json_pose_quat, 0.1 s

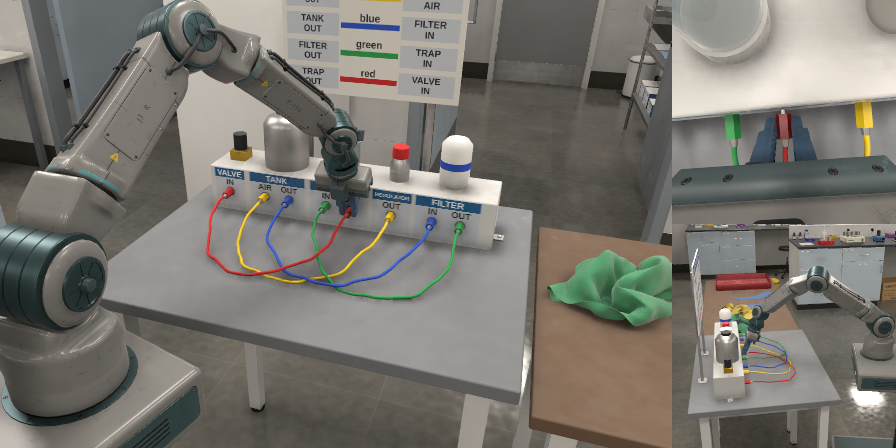R 727 -15 899, 39 10 -92, 24 -97 -1, 16. Base. Camera -237 -601 1450, 75 48 -46, 54 -84 1
{"arm": {"position": [0.727, -0.015, 0.899], "rotation": [0.028, -0.972, -0.115, -0.203], "gripper": 0.016}, "base": [0.000, 0.000, 0.000]}

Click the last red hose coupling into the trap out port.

{"arm": {"position": [0.739, -0.013, 0.900], "rotation": [0.027, -0.970, -0.114, -0.211], "gripper": 0.000}}
